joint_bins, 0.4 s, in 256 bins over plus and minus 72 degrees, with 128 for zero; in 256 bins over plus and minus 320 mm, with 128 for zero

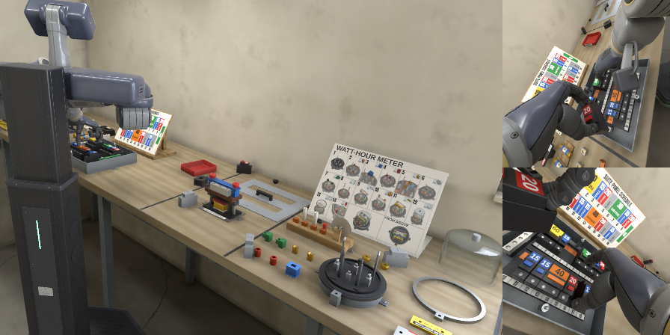R joints -27 91 -102 51 64 -97 114, 504 150 106, 0 -1 -100, 81 -58 1, 81, tips 15 -1 125, 24 95 126, 7 95 125, -10 40 66, -21 39 59. L joints 44 91 -75 52 116 -90 -69, 578 266 211, -1 0 -100, -17 99 1, 39, tips 15 -16 124, 24 -69 125, 7 -69 125, -10 -43 56, -22 -42 51. Torso joints 588. Base. Camera -1142 -631 658, 94 1 -34, 4 -100 9

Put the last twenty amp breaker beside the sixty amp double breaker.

162 135 129 164 133 121 143 214 128 128 128 128 128 128 128 128 128 128 128 128 128 128 128 148 125 111 168 106 175 198 63 128 128 128 128 128 128 128 128 128 128 128 128 128 128 128 128 128 128 128
